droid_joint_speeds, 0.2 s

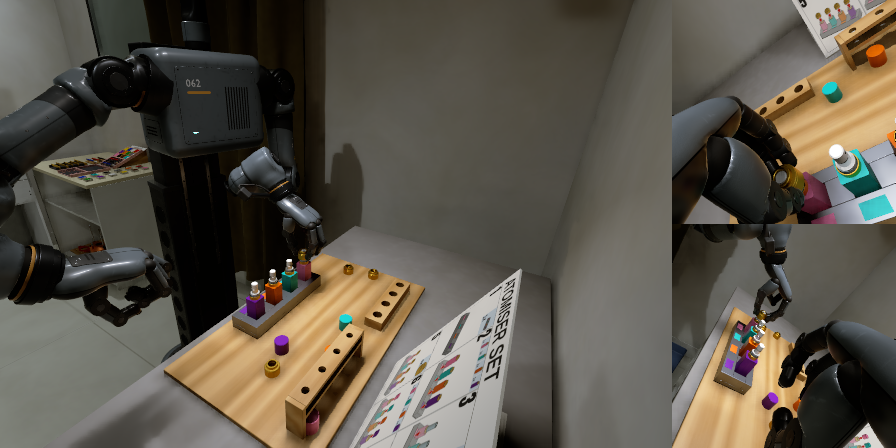R joints 8 60 3 91 117 -92 -79, 470 -355 180, 1 34 -94, 4 94 34, 9, tips 18 28 107, 25 64 109, 6 44 75, -13 40 67. L joints 4 5 -55 112 -32 -98 69, 425 -1 113, 2 0 -100, -94 -34 -2, 18, tips 17 -30 123, 25 -64 124, 6 -65 124, -14 -42 56. Torso joints 705. Camera 925 -482 493, -58 70 -40, 76 65 4

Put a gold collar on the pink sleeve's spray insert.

[0.00, 0.00, 0.00, 0.00, 0.00, 0.00, 0.00, 0.91, 0.000, 0.000, 0.000, 0.000, 0.000, 0.000, 0.000, 0.000, 0.000, 0.000, 0.000, 0.000, -0.05, 0.04, -0.01, -0.08, 0.00, 0.12, 0.07, 0.96, 0.000, 0.031, 0.019, 0.000, -0.011, 0.009, 0.000, -0.012, 0.007, 0.000, 0.000, 0.000, 0.000]
